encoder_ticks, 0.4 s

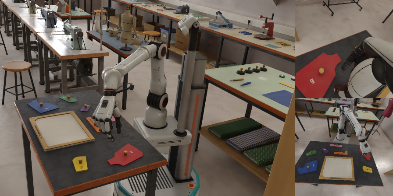R joints -38 5 100 6 59 -30, 436 423 903, -29 7 -95, 67 73 -15, 26, tips 21 33 177, 22 100 178, 9 62 106, -14 57 94, -31 56 85. Torso joints 294. Base. Camera 754 1751 1711, -31 -86 -40, -95 30 8
1618,2102,3185,2122,2715,1710,26,21,33,177,22,100,178,9,62,106,-14,57,94,-31,56,85,294,0,0,2048

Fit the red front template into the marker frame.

1639,2153,3181,2337,2754,1415,27,21,33,177,22,100,178,9,62,106,-14,57,94,-30,56,84,294,0,0,2048
